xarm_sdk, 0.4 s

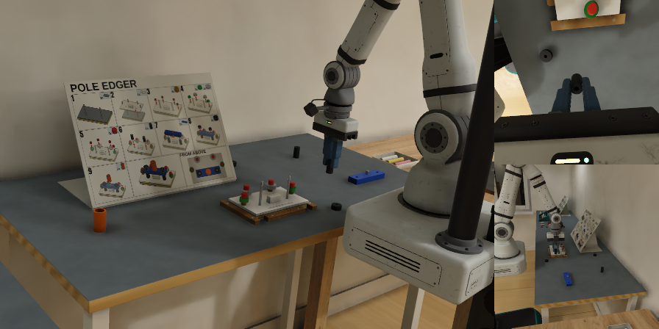R 369 -18 101, 0 -1 -100, 100 -10 0, 16. Base. Camera -563 1263 614, 65 -68 -33, -70 -71 8
arm.set_servo_cartesian([368.5, -17.7, 101.0, -179.9, 0.5, 84.5])
arm.set_gripper_position(122)
base.move(0.0, 0.0, 0.0)

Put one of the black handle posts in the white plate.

arm.set_servo_cartesian([386.2, 74.4, 120.8, -179.9, -0.1, 84.4])
arm.set_gripper_position(0)
base.move(0.2, 0.0, 0.0)
